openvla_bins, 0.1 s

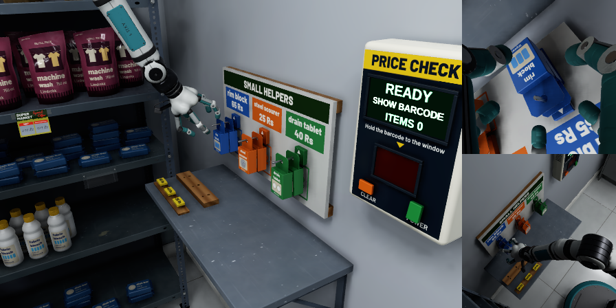R -94 -109 1259, 53 56 64, 69 -72 7, 91, tips 0 -53 146, 50 -17 147, 31 43 147, -32 43 147, -51 -16 147. Base. Camera 663, -3 -92 -40

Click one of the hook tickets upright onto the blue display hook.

118 124 128 127 121 141 121 128 131 128 125 129 128 126 125 128 130 126 128 130 129 128 128 128 128
